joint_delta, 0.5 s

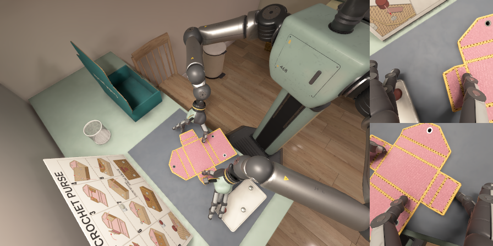R joints 67 45 -74 117 -68 -28 -152, 537 -99 37, 39 31 -87, 53 -85 -6, 100, tips 0 -59 145, 23 101 131, 0 58 147, -23 101 131. L joints 78 42 -86 107 -67 -34 -147, 612 156 37, 51 -9 -86, -36 -93 -12, 126, tips 0 76 145, 23 -102 129, 0 -74 147, -23 -102 129. Torso joints 739. Base. Camera 715 235 801, -20 -47 -86, -87 48 -6

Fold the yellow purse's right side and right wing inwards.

R515474501495478499528501t500500500i500503498m500500500r500503498 L498494495495499494499500t500500500i500500500r500500500 B500500500
